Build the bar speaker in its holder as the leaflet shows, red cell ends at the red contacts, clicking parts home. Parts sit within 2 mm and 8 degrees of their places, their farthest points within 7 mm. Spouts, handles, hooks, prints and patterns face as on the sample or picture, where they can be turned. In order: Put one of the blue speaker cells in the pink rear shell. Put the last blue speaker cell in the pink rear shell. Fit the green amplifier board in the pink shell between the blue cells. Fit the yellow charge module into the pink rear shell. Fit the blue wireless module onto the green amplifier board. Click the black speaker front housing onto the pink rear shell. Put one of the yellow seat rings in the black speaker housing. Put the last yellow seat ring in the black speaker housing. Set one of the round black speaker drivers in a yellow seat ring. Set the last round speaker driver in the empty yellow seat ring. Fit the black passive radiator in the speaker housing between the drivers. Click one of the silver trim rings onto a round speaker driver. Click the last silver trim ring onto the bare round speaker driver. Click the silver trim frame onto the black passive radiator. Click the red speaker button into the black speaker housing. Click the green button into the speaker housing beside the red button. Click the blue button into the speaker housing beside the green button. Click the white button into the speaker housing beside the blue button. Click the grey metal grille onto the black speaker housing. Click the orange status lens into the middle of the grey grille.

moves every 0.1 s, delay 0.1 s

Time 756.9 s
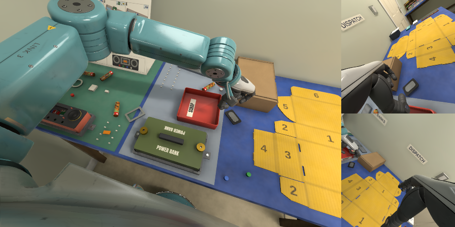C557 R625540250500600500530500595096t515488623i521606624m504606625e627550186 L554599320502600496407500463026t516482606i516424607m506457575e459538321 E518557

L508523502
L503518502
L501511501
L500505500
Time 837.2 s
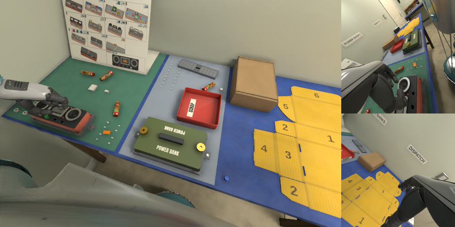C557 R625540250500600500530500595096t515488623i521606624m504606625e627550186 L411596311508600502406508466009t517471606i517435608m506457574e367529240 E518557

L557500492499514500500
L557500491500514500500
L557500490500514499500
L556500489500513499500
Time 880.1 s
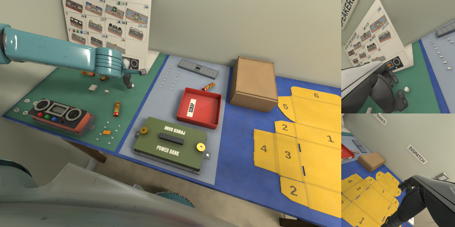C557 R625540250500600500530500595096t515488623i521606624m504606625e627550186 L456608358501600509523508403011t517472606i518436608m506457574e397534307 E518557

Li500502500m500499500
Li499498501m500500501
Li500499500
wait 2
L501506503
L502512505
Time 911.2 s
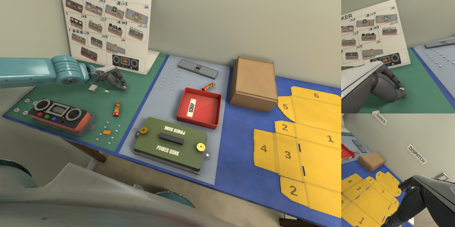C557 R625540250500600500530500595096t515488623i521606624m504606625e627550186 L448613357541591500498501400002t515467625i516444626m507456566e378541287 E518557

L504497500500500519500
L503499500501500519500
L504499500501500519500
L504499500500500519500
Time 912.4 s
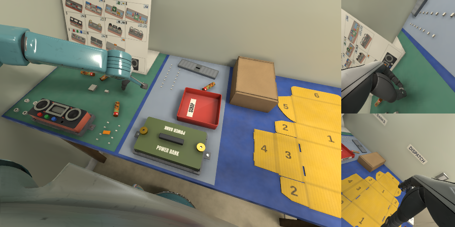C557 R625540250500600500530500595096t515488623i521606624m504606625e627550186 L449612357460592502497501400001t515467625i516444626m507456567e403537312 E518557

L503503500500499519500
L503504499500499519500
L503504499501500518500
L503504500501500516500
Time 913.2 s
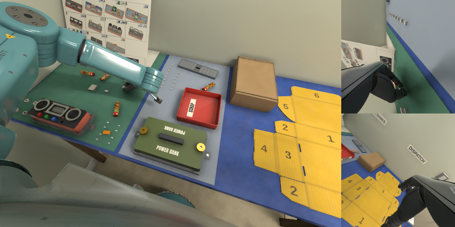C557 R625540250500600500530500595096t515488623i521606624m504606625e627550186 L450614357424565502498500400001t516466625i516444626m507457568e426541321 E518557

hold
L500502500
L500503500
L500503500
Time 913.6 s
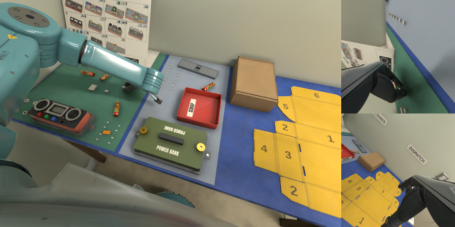C557 R625540250500600500530500595096t515488623i521606624m504606625e627550186 L450614357423564502498501400001t516466625i516444626m507457568e427541321 E518557

L500502500
L500502500
hold
hold
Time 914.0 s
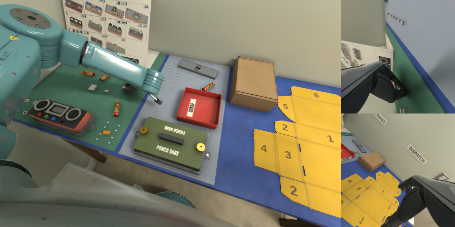C557 R625540250500600500530500595096t515488623i521606624m504606625e627550186 L450615357423564502498501400001t515466625i516444626m507457568e427542321 E518557

Lt501497499i500503499
Lt501500500i500501500
Lt500501500i500499500
Lt500502500i500498500
Lt500502500i499497500
Lt500503500i499496500
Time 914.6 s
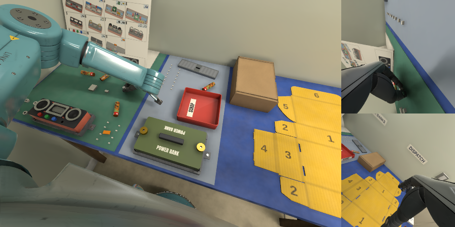C557 R625540250500600500530500595096t515488623i521606624m504606625e627550186 L450615357423564502498501400003t515468625i516444626m507456568e427542321 E518557

Lt501507500i499489500m500500502
Lt501507499i499488499
Lt501507499i499488499m500500502
Lm500500502
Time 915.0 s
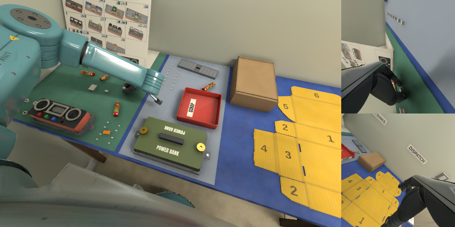C557 R625540250500600500530500595096t515488623i521606624m504606625e627550186 L450615357423564502498501400012t515473624i515436625m507456569e427542321 E518557

Li500501500m500500502
Li500504501m500500502
Lt501501501m499500502
Lt501500501i500503500m499500502
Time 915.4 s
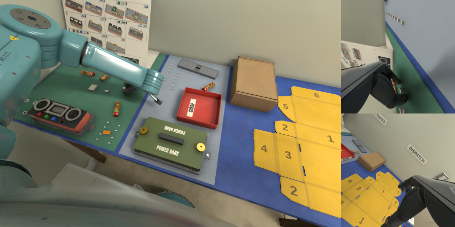C557 R625540250500600500530500595096t515488623i521606624m504606625e627550186 L450615357423564502498501400017t515476623i515432625m507457572e427542321 E518557

L500497500t501498501m500500502
L500491500t500496501
L499488500499502497500t500499500i500502500
L498489500497505493500t500494499i501507499m500500499
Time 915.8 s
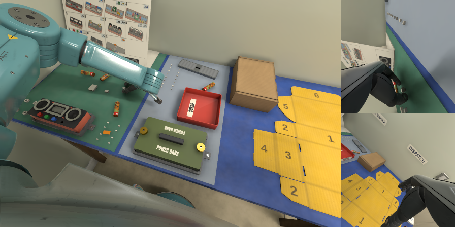C557 R625540250500600500530500595096t515488623i521606624m504606625e627550186 L450614357423564502498500400014t515475625i515434625m506457574e426541321 E518557

L497492500495508490500t500498500i500501500m500500501
L497495499494510488500t500498500i500499500e469487490
L497497499494510487500e467488488
L496497499494510487500
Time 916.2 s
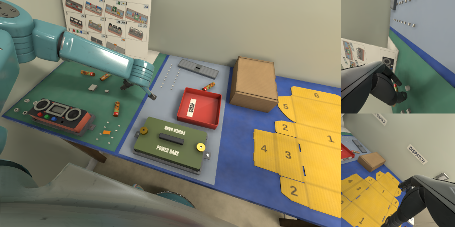C557 R625540250500600500530500595096t515488623i521606624m504606625e627550186 L449611357433574505487495401010t515472624i515437625m507457574e416536318 E518557

L496498500494510487500i500499500
L497497500494511486500
L496497500494511486500
L496497500494510487500
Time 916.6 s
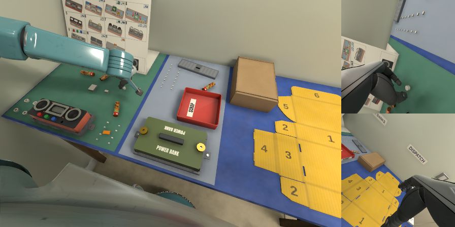C557 R625540250500600500530500595096t515488623i521606624m504606625e627550186 L448610356449586507471491405011t515472624i515435625m507457575e402533311 E518557

L496498500493510487500
L497498500493510487500
L496498500494510486500
L496498500494510486500
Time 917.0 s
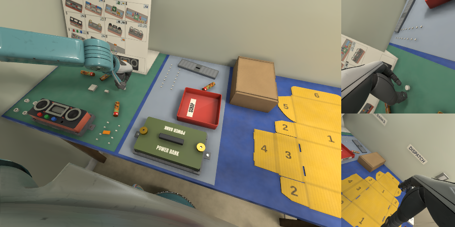C557 R625540250500600500530500595096t515488623i521606624m504606625e627550186 L448609356468595505455489411011t515472624i515435625m507457575e391534302 E518557

L496498500494510487500
L496498501494510488500
L497498501495509489500
L497499501496508490500e494497493
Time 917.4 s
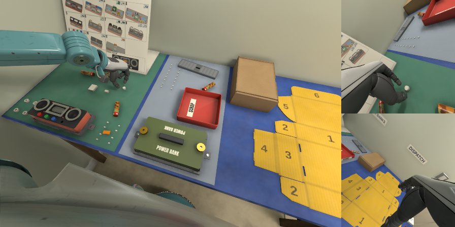C557 R625540250500600500530500595096t515488623i521606624m504606625e627550186 L447608356487599500441492420011t515472624i515435625m507457575e384534295 E518557

L498499500497505493500
hold
hold
L500501500500500500500
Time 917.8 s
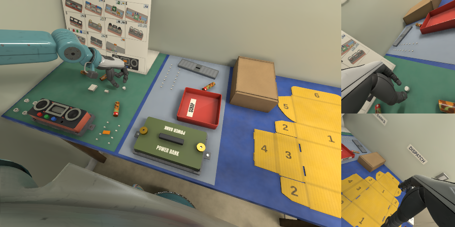C557 R625540250500600500530500595096t515488623i521606624m504606625e627550186 L446608356497600497434496425011t515472624i515435625m507457575e382534293 E518557

hold
L500500500
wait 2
L502504500
L504508500
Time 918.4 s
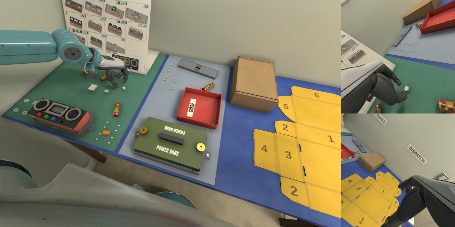C557 R625540250500600500530500595096t515488623i521606624m504606625e627550186 L446608356497600497434496425011t515472624i515435625m507457575e382534293 E518557

L504511500
L502512499
L501510499
L500507500
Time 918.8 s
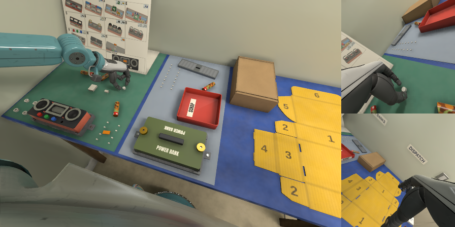C557 R625540250500600500530500595096t515488623i521606624m504606625e627550186 L448612356497600497434496425011t515472624i515435625m507457575e384535295 E518557

L500504500
hold
hold
hold
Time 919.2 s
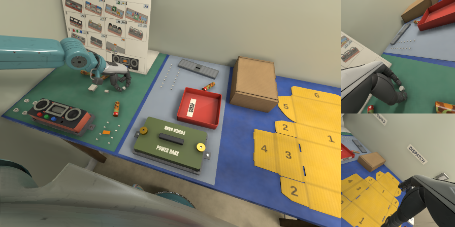C557 R625540250500600500530500595096t515488623i521606624m504606625e627550186 L448614356497600497434496425011t515472624i515435625m507457575e384535296 E518557

Lt500495500i500504500
hold
Lt500495500i500504500
Lt500495500i500505500
Lt500496500
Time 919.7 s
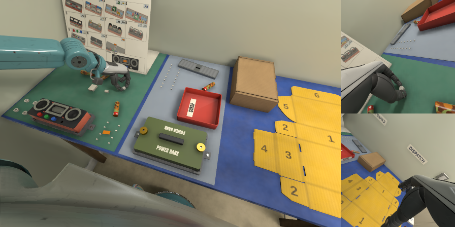C557 R625540250500600500530500595096t515488623i521606624m504606625e627550186 L448614356497600497434496425004t515467624i516439625m507457575e384535295 E518557

Lt500495500i501505500
Lt500497499i500503499m500500499
Lt500494497i501507497m500500497
Lt500493497i501508497
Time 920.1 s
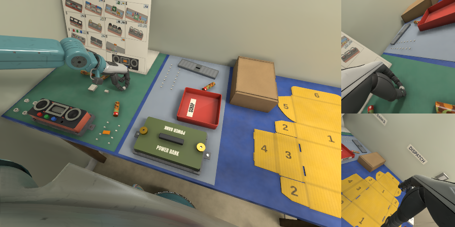C557 R625540250500600500530500595096t515488623i521606624m504606625e627550186 L448614356497600497434496425001t515465625i516441626m507457574e384535295 E518557

Lt501491497m500500497
Lm500500497
Lm500500497
Lt501492498i501508498m500500497
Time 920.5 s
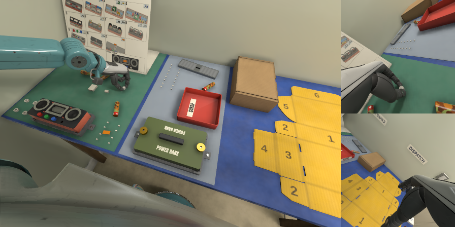C557 R625540250500600500530500595096t515488623i521606624m504606625e627550186 L448614356497600497434496425000t515464624i516441625m507456570e384535295 E518557

hold
L500498500m500500497
L500497500
L500495500m500500497
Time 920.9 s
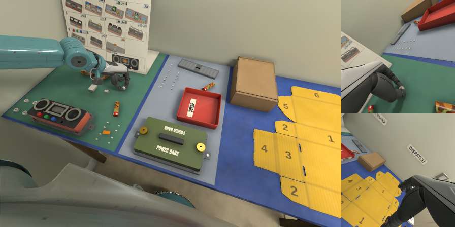C557 R625540250500600500530500595096t515488623i521606624m504606625e627550186 L448613356497600497434496425001t515464624i516442626m507456567e384535295 E518557

L500494500
L500493500m500500497
L500493500
hold
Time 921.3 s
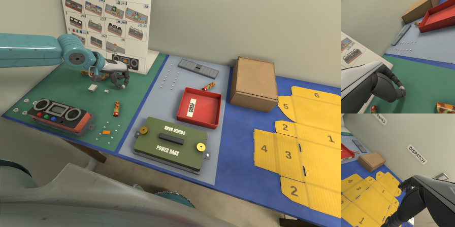C557 R625540250500600500530500595096t515488623i521606624m504606625e627550186 L448611356497600497434496425001t515464624i516442626m507456564e383535295 E518557

L500498500m500499499
hold
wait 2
L500490500
L498479499
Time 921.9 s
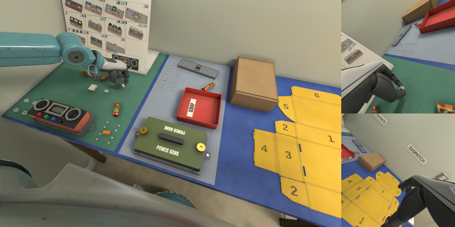C557 R625540250500600500530500595096t515488623i521606624m504606625e627550186 L448610356497600497434496425001t515464624i516442626m507455563e383534294 E518557

L494470493500502500500
L489469486500505500500
L484476481500510500500
L480486477499515500500
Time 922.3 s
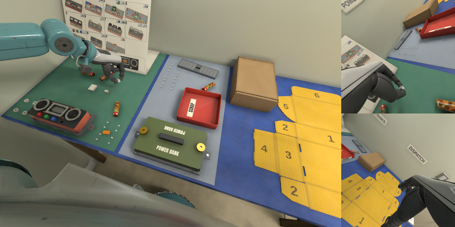C557 R625540250500600500530500595096t515488623i521606624m504606625e627550186 L445599353497600497432496427001t515464624i516442626m507455563e379534289 E518557

L477493473499518499500
L474497470499518499500
L473500468500518500500
L472501468500518500500
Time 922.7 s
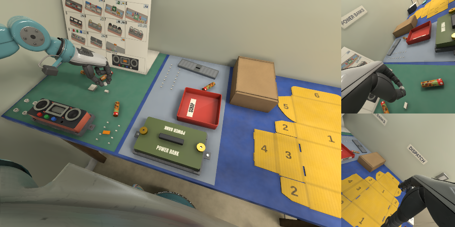C557 R625540250500600500530500595096t515488623i521606624m504606625e627550186 L436595342497600497417496445001t515464624i516442626m507455563e372537276 E518557

L472501468499518500500
L472500469499518500500
L472500469499518500500e495513471
L473501468500518501500e497514473
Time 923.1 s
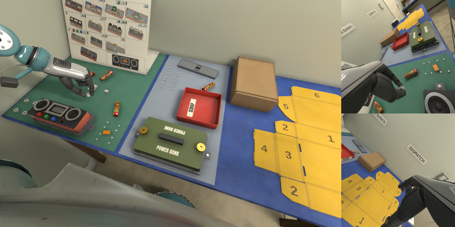C557 R625540250500600500530500595096t515488623i521606624m504606625e627550186 L425595328497600498405497468001t515464624i516442626m507455563e368542262 E518557

L474501469500518501500t502492498e498510476
L475502471499517500500e499508479
L478503476499515500500
L481504480499513501500
